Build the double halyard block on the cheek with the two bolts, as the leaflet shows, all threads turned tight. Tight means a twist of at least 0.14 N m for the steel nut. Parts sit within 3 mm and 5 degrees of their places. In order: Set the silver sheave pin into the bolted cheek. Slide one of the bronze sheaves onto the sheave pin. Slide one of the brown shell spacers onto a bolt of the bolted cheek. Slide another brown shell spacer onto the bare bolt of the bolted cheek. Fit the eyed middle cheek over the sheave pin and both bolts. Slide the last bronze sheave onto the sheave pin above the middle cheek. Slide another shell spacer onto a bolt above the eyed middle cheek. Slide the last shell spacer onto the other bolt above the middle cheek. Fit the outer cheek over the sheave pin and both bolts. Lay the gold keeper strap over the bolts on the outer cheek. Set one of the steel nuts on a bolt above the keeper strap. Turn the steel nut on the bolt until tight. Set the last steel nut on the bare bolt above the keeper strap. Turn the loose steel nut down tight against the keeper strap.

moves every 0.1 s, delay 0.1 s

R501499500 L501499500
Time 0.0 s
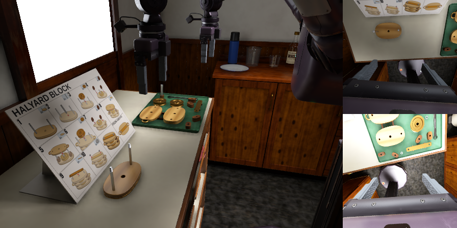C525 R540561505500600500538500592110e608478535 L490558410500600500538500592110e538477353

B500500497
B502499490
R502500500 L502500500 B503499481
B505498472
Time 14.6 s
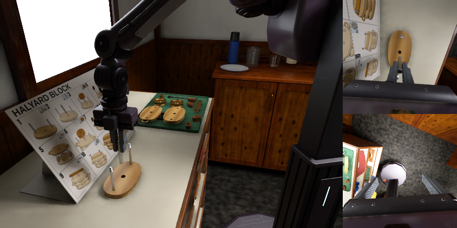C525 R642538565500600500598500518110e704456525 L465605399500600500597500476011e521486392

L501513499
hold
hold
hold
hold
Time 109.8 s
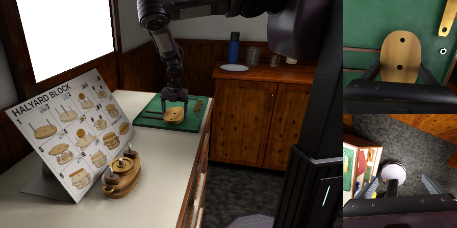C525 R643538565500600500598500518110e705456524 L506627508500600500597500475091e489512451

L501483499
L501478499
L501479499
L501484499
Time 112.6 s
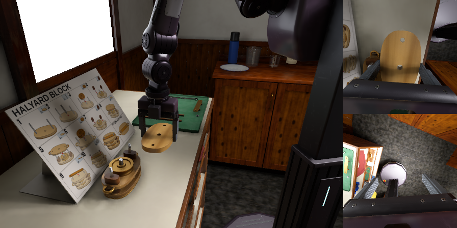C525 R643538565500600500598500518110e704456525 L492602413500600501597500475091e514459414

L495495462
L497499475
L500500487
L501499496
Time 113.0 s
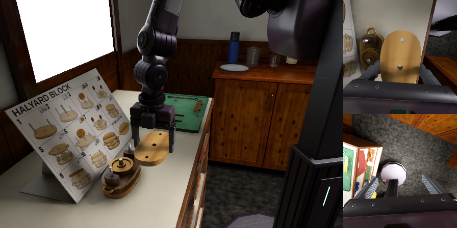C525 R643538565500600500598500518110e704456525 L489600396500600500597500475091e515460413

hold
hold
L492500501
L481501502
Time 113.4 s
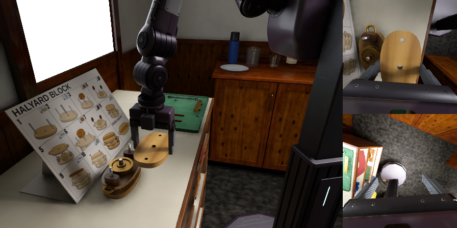C525 R643538565500600500598500518110e704456525 L489600396500600500597500475091e514460413

L468502504
L459502507
L459503508
L464503506500501501500
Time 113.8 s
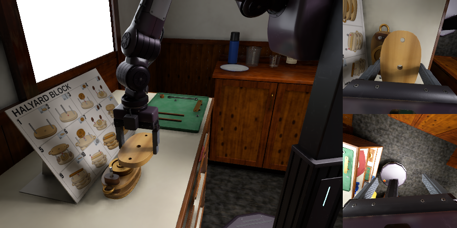C525 R643538565500600500598500518110e704456525 L474601398501600500597500475091e509466415

L477505503
L490506501
L498504500
hold
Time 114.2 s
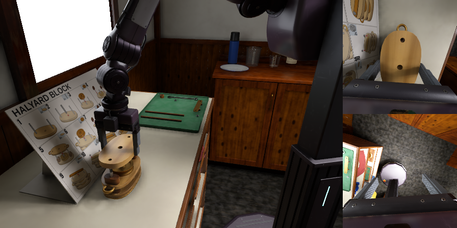C525 R643538565500600500598500518110e705456525 L464604400500600500596500474091e506470416

hold
hold
L501502499
L501505498
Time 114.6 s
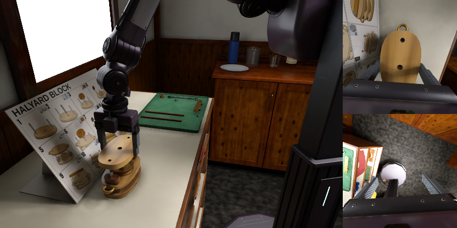C525 R643538565500600500598500518110e705456525 L464604400500600500596500474091e505470416

L502506498
L501504499
L501502499500500500500
hold
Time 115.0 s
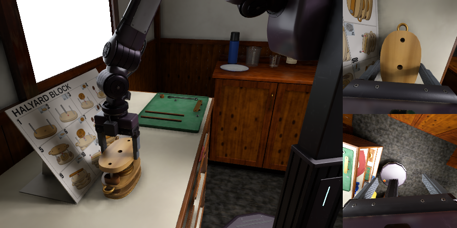C525 R643538565500600500598500518110e705456525 L464607400500600500596500474091e504473416

hold
hold
L501503499
L501508499
L501510499
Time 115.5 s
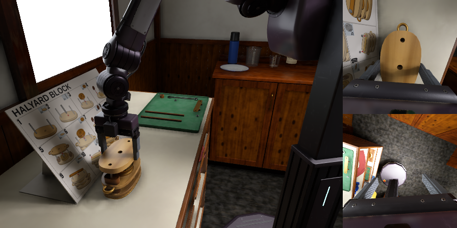C525 R643538565500600500598500518110e705456525 L464608400500600500596500474091e504473416

L501510499
L501509499
L501508499
hold
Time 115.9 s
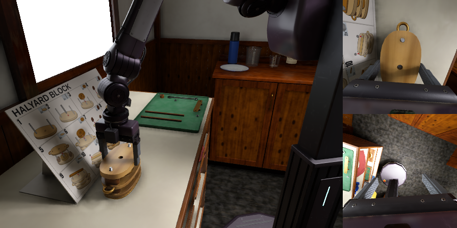C525 R643538565500600500598500518110e704456525 L464613400500600501596500474091e502478416

hold
L501501499
hold
L501499499
hold
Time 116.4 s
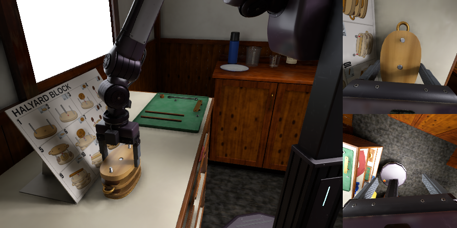C525 R643538565500600500598500518110e704456525 L464614400500600501596500474091e502478416

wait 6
L501499499500500500510
hold
hold
hold
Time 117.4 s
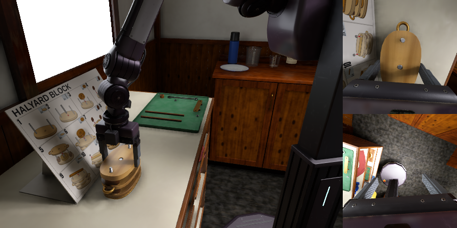C525 R643538565500600500598500518110e704456525 L464614400500600501596500474092e502478416

hold
hold
hold
L501493500
L501484500
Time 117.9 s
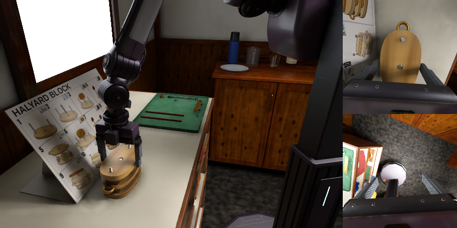C525 R643538565500600500598500518110e704456525 L464612400500600500596500474101e502477416

L504474504
L509465511
L515472523
L521490537
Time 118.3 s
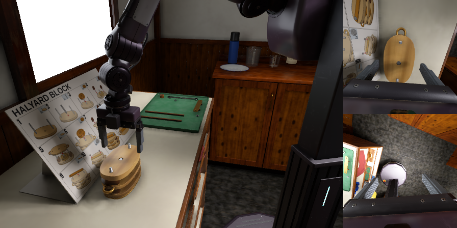C525 R643538565500600500598500518110e704456525 L467601403500600500597500474101e506468416

L525503546
L525506547500500500460
L525506546500500500460
L526506546501500500460
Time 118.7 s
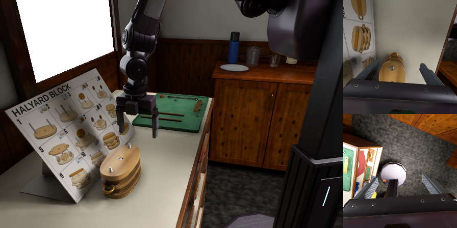C525 R642538565500600500598500518110e704456525 L478602426500600500597500474101e508463419

L526505546
L526505547500499500460
L526505546500499499460
L525505546500500500466
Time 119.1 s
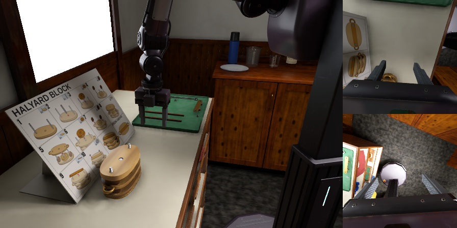C525 R643538565500600500598500518110e704456525 L488605444500600500597500475062e506464421

L525505546
L526505547
L526505546
L525505546
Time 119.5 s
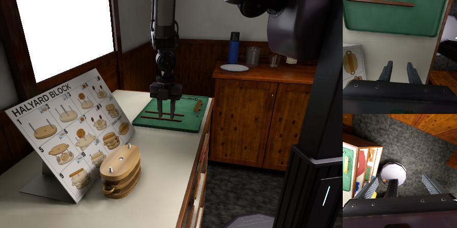C525 R643538565500600500598500518110e704456525 L500607467500600500597500474034e498475426

L526505546
L526505546
L525505546
L525505546500499500500
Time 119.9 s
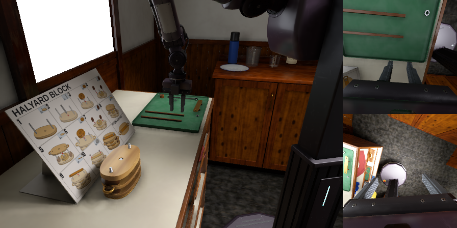C525 R643538565500600500598500518110e705456525 L511610488500600500597500475034e491491435

L525505546
L526505546
L526505546
L526504546e505539544
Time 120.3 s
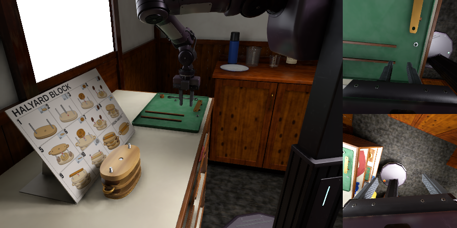C525 R643538565500600500598500518110e705456524 L522613509500600500597500475034e489512451

L526504546e509535545
L526505546e514532547
L524506543e516526544
L522505539e516514543
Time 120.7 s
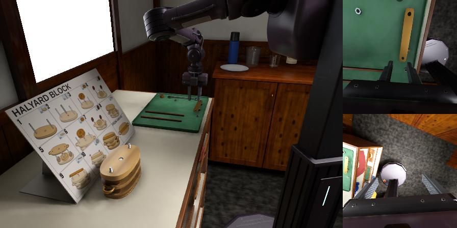C525 R643538565500600500598500518110e705456524 L532615530500600500597500475034e495525470

L517506528e512503534
L509509515501499500500e508500521
L503508504
hold
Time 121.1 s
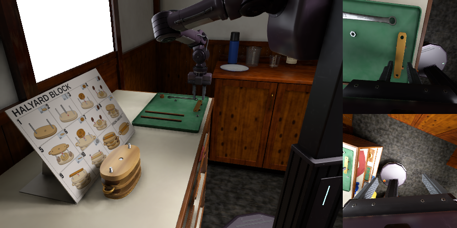C525 R643539565500600500598500518110e705456524 L537619538500600500597500476034e498526480

hold
hold
L501500500
L500504500
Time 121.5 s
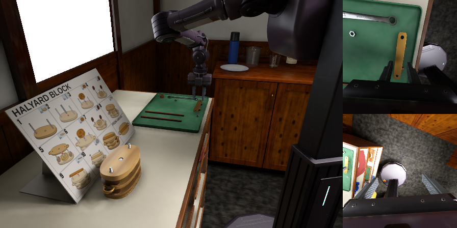C525 R643538565500600500598500518110e705456524 L537619538500600500597500476034e498526480

L500507500
L500508500
L500507500
L500504499
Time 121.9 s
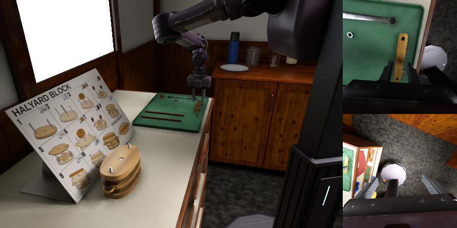C525 R643538565500600500598500518110e705456524 L536623539500600500597500476034e499527480

L501501499
hold
hold
L501504499500503500500
L501509499500504500500
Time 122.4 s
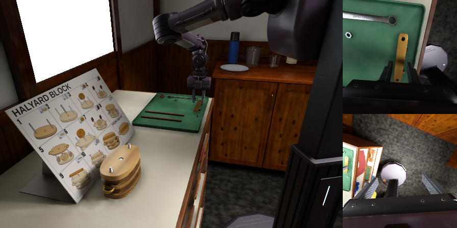C525 R643538565500600500598500518110e705456524 L536623539500600500597500476034e499528480

L500510498500503500500
L500509499
L501505499
hold
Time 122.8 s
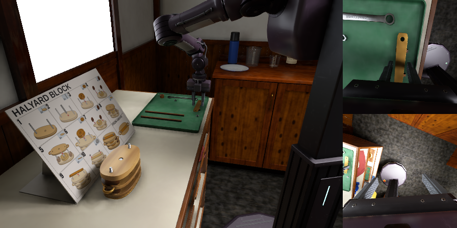C525 R643538565500600500598500518110e705456524 L536628539500600500596500472034e500529481

hold
L501499499500500500466
hold
hold
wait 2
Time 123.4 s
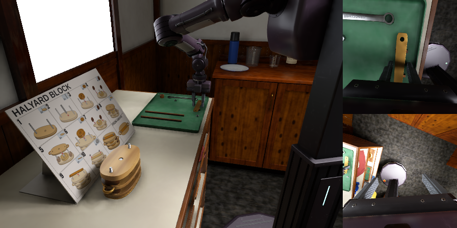C525 R643538565500600500598500518110e705456524 L536628539500600500596500472028e500529481

hold
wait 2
L500497499
L500492499
L501486500
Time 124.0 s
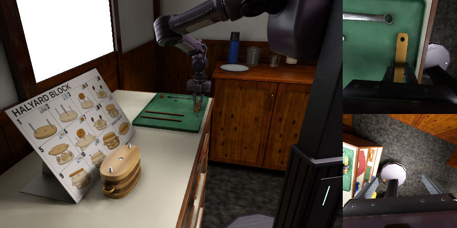C525 R643538565500600500598500518110e705456524 L536627538500600500596500472024e499529480

L501480499
L501478499
L500481499
L501488499
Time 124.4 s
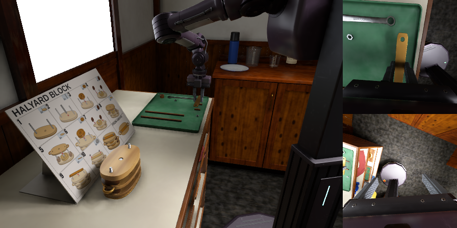C525 R643538565500600500598500518110e705456524 L536620539500600500596500472024e498527480

L501495499
hold
hold
hold
L496497489
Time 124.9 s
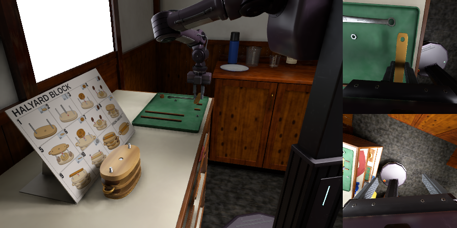C525 R643538565500600500598500518110e705456524 L536618539500600500596500472024e498526480

L491496478
L485494465
L481493455
L479493451
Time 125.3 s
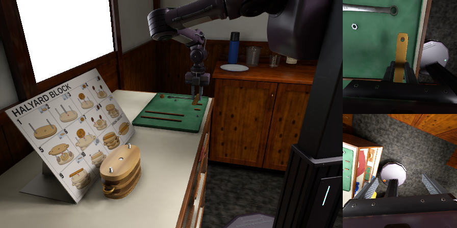C525 R643538565500600500598500518110e705456524 L531616528500600500596500472024e492520466

L479493450
L479492451500499500500
L479492451
L480493451
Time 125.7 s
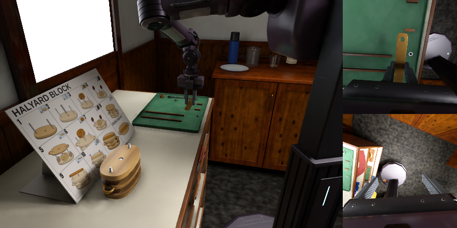C525 R643538565500600500598500518110e705456524 L521613506500600501596500473024e489506446

L480493450
L479492450
L479492450e514463465
L479493451e517467467
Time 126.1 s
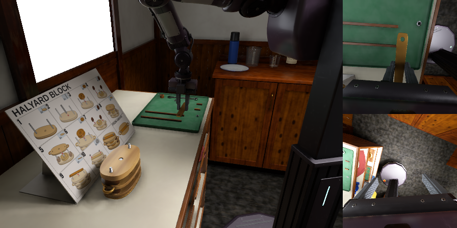C525 R643538565500600500598500518110e705456524 L512610484500600500596500473024e493488429

L479493451e519467472
L479493450
L479492451500499500500
L479492451
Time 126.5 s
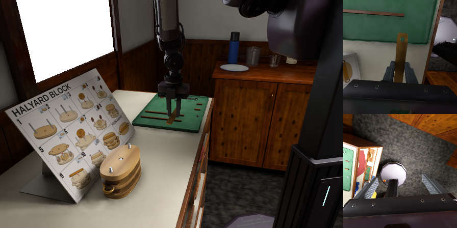C525 R643538565500600500598500518110e705456525 L502607462500600501596500473024e502474419

L479493450
L479493450
L479493451
L478493450
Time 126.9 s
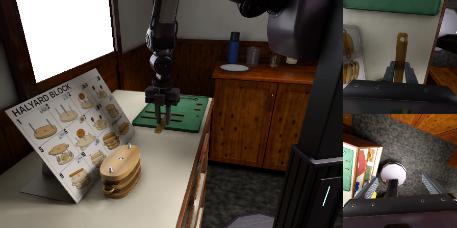C525 R643538565500600500598500518110e704456525 L492604441500600501596500473024e509465415

L478494450500499501500e509494493
L479496450e506499493
L479498450e502502496
L479498451e500505497
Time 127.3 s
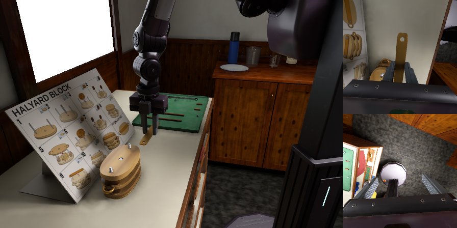C525 R643538565500600500598500518110e704456525 L483603422500600501597500474024e512463413

L481498454e498507496
L485500464e497508496
L490502475
L496501487
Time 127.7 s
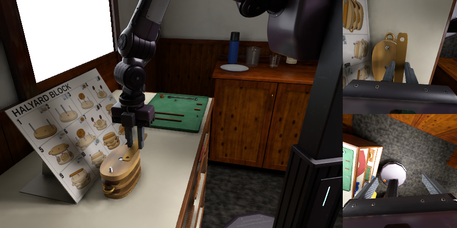C525 R643538565500600500598500518110e704456525 L474603401500600501597500474024e511467411

L500499496
hold
hold
L495499499
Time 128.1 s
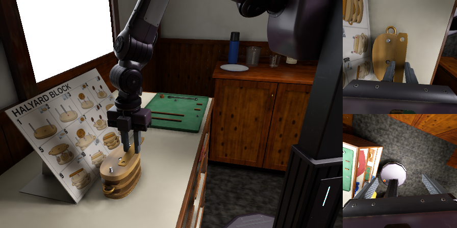C525 R643538565500600500598500518110e704456525 L473603400500600501597500474024e511467410

L488498499
L483498500
L481499499
L487503499
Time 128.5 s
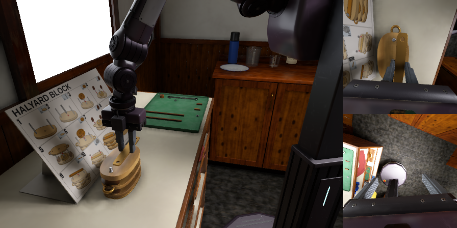C525 R643538565500600500598500518110e704456525 L467603399500600501597500474024e509469412

L494505500
L499503500
hold
hold
